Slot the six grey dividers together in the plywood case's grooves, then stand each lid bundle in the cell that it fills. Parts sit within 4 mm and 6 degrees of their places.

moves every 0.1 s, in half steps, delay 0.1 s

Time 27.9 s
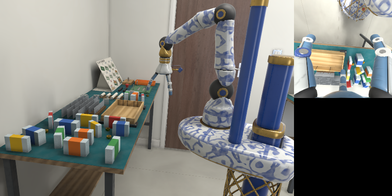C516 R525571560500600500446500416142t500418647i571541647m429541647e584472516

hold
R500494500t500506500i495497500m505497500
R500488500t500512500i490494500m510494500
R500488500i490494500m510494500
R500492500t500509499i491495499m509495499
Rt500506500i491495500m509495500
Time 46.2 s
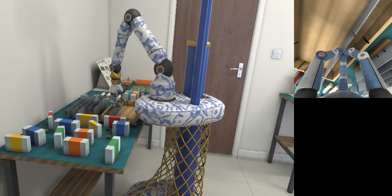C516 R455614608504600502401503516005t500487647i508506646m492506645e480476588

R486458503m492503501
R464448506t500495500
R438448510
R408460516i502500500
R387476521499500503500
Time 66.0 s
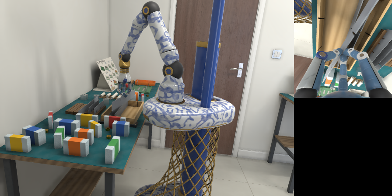C516 R469596605501600500405501532000t500491646i506504645m496504646e505467574

R530524494499478498500
R516526497499492498500
R506518500
R503506501500500500500
hold
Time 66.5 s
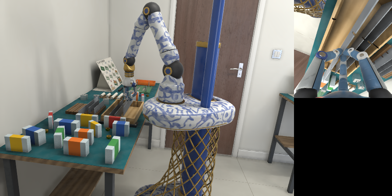C516 R476601604502600500401502514000t500491646i506504645m496504646e505468577

hold
hold
R501502502496502501500
R501506504494502500500
R499506504494502500500
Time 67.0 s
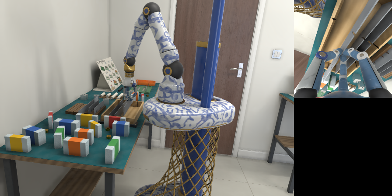C516 R476601604502600499401502515000t500491646i506504645m496504646e505468578

R498504501
R498504501
R498506501
R498506501
R500506500
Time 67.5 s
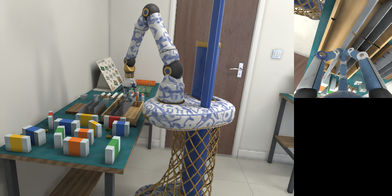C516 R476603605502600496401502516000t500491646i506504645m496504646e504470581

R500506500
R500508500
hold
hold
R502500499
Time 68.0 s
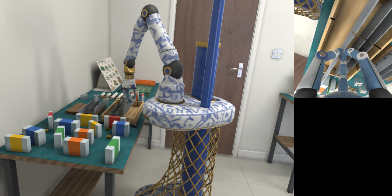C516 R476605605502600496401502516000t500491646i506504645m496504646e503471581

hold
R500502500
R500512500
R500524500501498502500
R499530498
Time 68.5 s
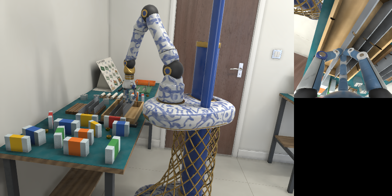C516 R476606605502600496401502516000t500491646i506504645m496504646e503471582

R499528498
R500524500
R500530500
R499528498
R499522498
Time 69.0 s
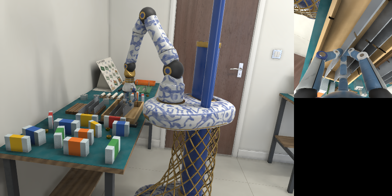C516 R476611605501600497401501515000t500491645i506504645m496504646e500474585

R499518498
hold
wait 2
R500510500
R500506500
R500502500
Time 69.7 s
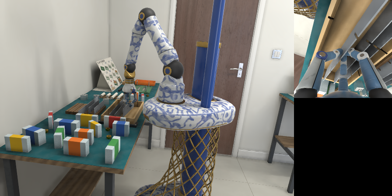C516 R476612605501600497401501515000t500492645i506505645m496504646e499475586

R500498500502500499500
R499494498504500501500
R499490498506500500500
R501484497506500500500
R499480496508500499500
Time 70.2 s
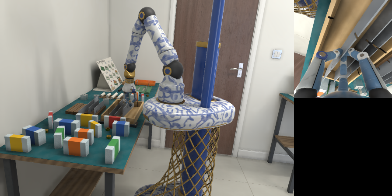C516 R476611605501600499401501515000t500491645i506504645m496504646e499473583

R499480496508500499500
R499480496508500497500
R499482498508500497500
R499486498508500497500
R499490498506500498500
